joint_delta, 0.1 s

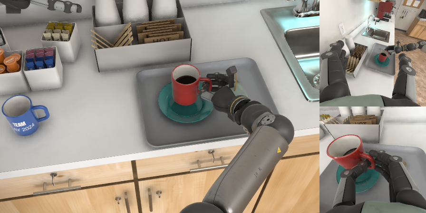R joints 52 28 -31 48 -60 11 112, 770 -156 100, 47 79 -39, 86 -52 -1, 4, tips 0 -11 144, 23 1 144, 0 10 146, -23 9 146. L joints 43 48 -11 135 -70 -30 -163, 586 154 388, 82 -49 -29, -50 -86 6, 126, tips 0 76 145, 23 -74 147, 0 -74 147, -23 -74 147. Torso joints 805. Camera 117 -466 890, 50 38 -78, 59 -81 -1

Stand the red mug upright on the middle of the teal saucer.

R501493491470507514482496t500526485i500493496m500484492r500480490 L498500501501501500500500
